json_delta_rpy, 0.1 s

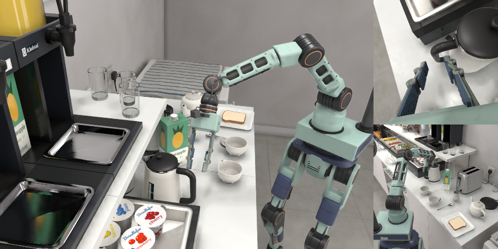R 705 -169 178, 50 25 -83, 41 -91 -3, 42. Camera 1410 434 873, -63 -59 -50, -70 72 3

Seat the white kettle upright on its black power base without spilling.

{"arm": {"position": {"x": 7.4, "y": 3.4, "z": -12.5}}}
